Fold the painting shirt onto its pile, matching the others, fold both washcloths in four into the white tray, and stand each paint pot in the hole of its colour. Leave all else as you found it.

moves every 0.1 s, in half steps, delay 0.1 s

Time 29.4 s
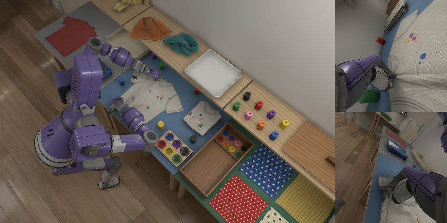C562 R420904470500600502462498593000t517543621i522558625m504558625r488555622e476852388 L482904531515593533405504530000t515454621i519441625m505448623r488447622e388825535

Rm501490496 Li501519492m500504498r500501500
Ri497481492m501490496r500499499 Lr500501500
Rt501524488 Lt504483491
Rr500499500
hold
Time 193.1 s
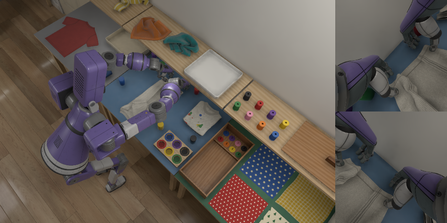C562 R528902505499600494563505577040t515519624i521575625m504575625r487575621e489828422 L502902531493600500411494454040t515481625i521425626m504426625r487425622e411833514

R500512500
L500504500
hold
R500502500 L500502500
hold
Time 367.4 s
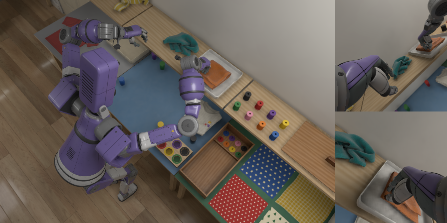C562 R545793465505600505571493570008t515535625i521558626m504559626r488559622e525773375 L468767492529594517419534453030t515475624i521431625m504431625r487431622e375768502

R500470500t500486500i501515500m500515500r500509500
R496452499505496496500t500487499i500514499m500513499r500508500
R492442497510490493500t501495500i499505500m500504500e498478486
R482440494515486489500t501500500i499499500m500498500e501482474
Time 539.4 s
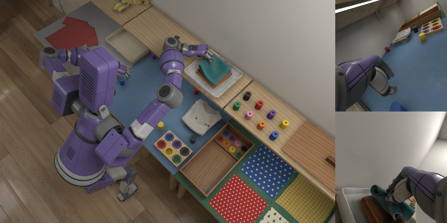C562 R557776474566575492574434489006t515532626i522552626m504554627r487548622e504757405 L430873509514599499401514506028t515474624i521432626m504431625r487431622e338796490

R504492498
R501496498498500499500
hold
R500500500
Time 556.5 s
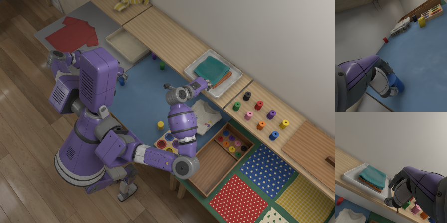C562 R541772424531591527570459559030t515524625i521569625m504569625r487570622e521770329 L421895522514599499401514506034t515478624i524429625m506429625r490459563e344806493

Lr500500497
Lr500500497
hold
Li500506499r500499497
hold
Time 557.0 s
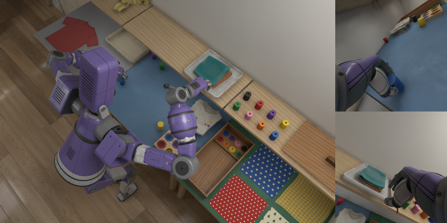C562 R541772424531591527570459559030t515524625i521569625m504569625r487570622e521770329 L421895522514599499401514506034t515478624i523429625m506429625r490459558e344806493

hold
Lr499499499
L500492500
L501472498
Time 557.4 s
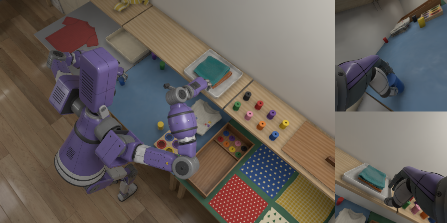C562 R541772424531591527570459559030t515524625i521569625m504569625r487570622e521770329 L421895522514599499401514506034t515478624i524430625m506429625r490458556e344806493

L503448495
L507428493500496500500
L516418484500492500500
L529416474500490500500
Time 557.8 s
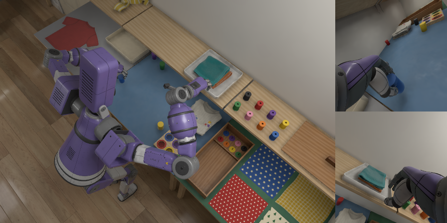C562 R541772424531591527570459559030t515524625i521569625m504569625r487570622e521770329 L422884521514599500401514505034t515478624i524430625m506429625r489458556e341801492

L538422461500488500500
L544432455500488500500
L545442454498488499500
L548450450498488499500
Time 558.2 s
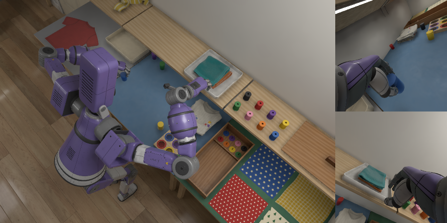C562 R541772424531591527570459559030t515524625i521569625m504569625r487570622e521770329 L430869513513599501401513497034t515478624i524430625m506429625r489458556e337795489

L550458447498488499500
L553460442500488500500t502488498r500499500
L556464439500488500500
L559468434500486500500e537512524
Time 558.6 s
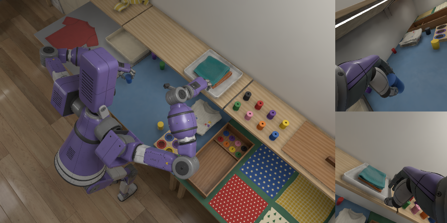C562 R541772424531591527570459559030t515524625i521569625m504569625r487570622e521770329 L440860502513599502402514489034t515478624i524430625m506429625r489457556e338795491

L556478435498488499500e547514526
L549484444498490499500
L532492462498494499500
L516496482
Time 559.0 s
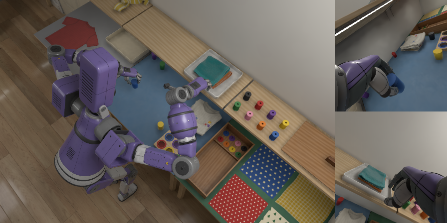C562 R541772424531591527570459559030t515524625i521569625m504569625r487570622e521770329 L451856490513599503403514481034t516478624i524430625m506429625r489457556e347798495

hold
L500500500
hold
B500501497
B499503487
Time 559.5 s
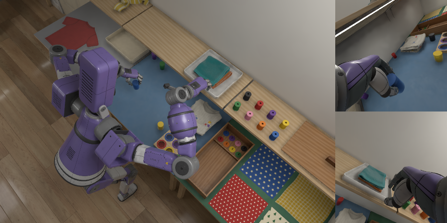C562 R541772424531591527570459559030t515524625i521569625m504569625r487570622e521770328 L452856488514599503403514481034t516478624i524430625m506429625r489457556e349799496

B498507471
B498511454
B498514441
B498516432
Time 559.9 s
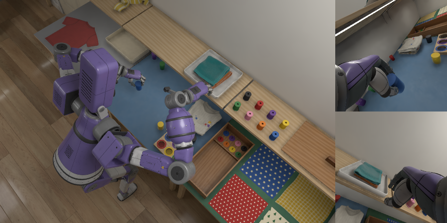C562 R542772415533591525574459553030t515524625i521569625m504569625r487570622e514770322 L458856486514599502402514488034t516478624i524430625m506429625r489457556e355799502

B497517428
Lt500488498 B497517427
B497517430
B498515438
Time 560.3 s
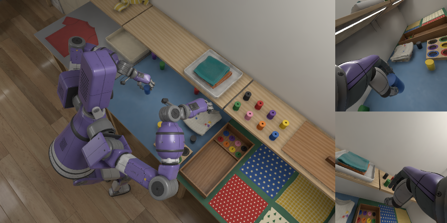C562 R541772392537591518583459538030t515524625i521569625m504569625r487570622e495770305 L472856478514599499401514508034t516478624i524430625m506429625r489457556e375800513

L502500501500498500500 B498512451
B499508465
B499504483
hold
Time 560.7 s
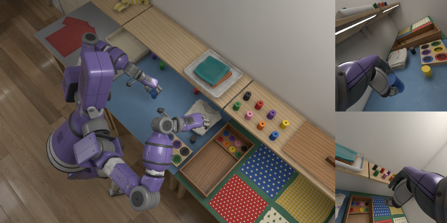C562 R537772375539591512588459525030t515524625i521569625m504569625r487570622e479770296 L482856470514599497403514522034t516478624i524430625m506429625r489457556e391800520

hold
hold
hold
hold
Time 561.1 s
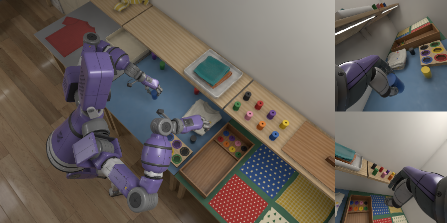C562 R537772374539591512588459524030t515524625i521569625m504569625r487570622e478770296 L482856470514599497404514522034t516478624i524430625m506429625r489457556e392800520

R500504500 L500502500
R502518501e519538508 L498516499e498528499
R503536502499500502500e534574517 L498534499499500502500e496558499
R504554501e543600523 L498552499e494578498
R501552498e537598521 L502552501e495576497
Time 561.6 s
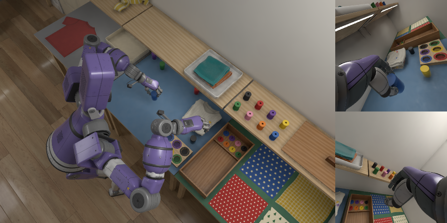C562 R537777375539592511588460524030t515524625i521569625m504569625r487570622e481777297 L482860469513599496403513522034t515478624i524430625m506429625r489457556e391805520

R498554499e530594519 L500554500e495574497
R497548500e531586522 L500548500e495570497
R497536500e532580528 L500538500501500498500e495566497
R498522499501500498500e533568533 L502522501e497554498
